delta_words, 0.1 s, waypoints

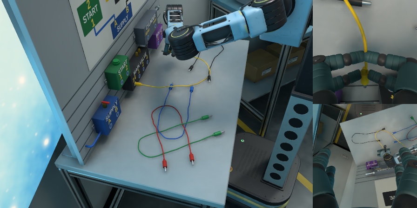R 298 225 1190, 0 100 0, -53 0 -85, 112, tips 19 -66 131, 19 66 131, -19 66 131, -19 -66 131. L 24 758 1152, -6 100 3, -36 0 -93, 0, tips 18 4 106, 19 -5 106, -19 -12 107, -19 11 107. Base. Camera 835, -5 68 73, 100 7 0

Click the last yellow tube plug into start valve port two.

R right 0 tipaway 0 L left 13 up 15 near 46 tipnear 1 cw 2 tipright 1 open 1t500486487i500520478m500523475r500477475 B500500500
